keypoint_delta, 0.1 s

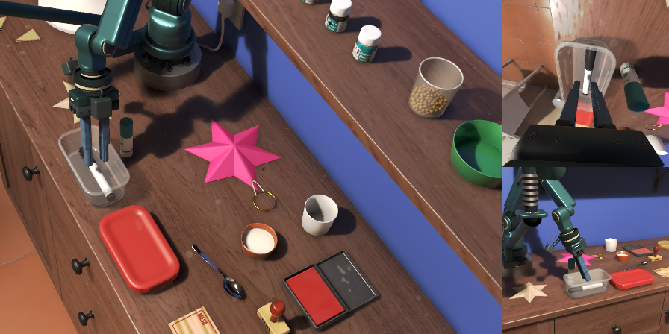R -148 1075 837, 5 93 -37, 84 16 52, 21. Camera 1932, 11 78 61, 99 -13 0

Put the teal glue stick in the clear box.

R516460496486496496483502498
